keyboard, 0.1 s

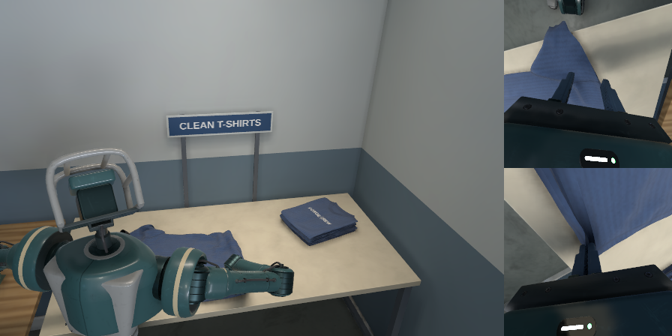R 4 1210 1211, 18 94 29, -7 -29 96, 3. L -547 1130 1113, 0 100 1, -97 0 24, 50. Base. Camera 2045, 2 46 89, 100 -3 0

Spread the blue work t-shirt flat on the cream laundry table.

R> s8 e1 x1 B 3 -8 1.1
